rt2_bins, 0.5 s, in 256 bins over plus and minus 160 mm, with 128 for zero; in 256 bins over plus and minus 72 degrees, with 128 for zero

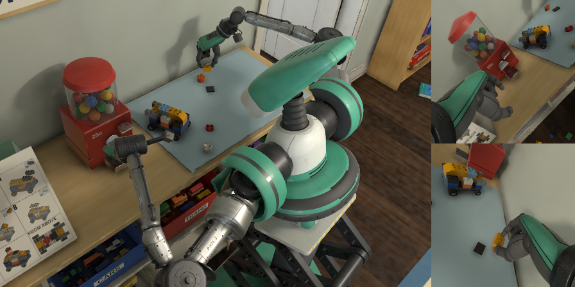R 609 -239 120, 0 -1 -100, 63 78 -1, 14, tips 15 27 124, 15 68 125, 7 44 63, -10 41 57, -21 40 51. L 394 334 178, 0 0 -100, -93 38 0, 29, tips 15 -17 124, 15 -77 125, 6 -44 74, -10 -41 66, -22 -39 60. Base. Camera -280 829 1140, 42 -55 -72, -75 -66 6

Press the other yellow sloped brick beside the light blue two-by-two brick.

0 123 234 137 128 128 174 254 128 128 128 128 128 128 128 129 128 128 129 127 128 129 127 128 128 128 128 128 128 177 128 128 128 128 128 128 128 128 128 128 128 128 128 128 128 128 128 128
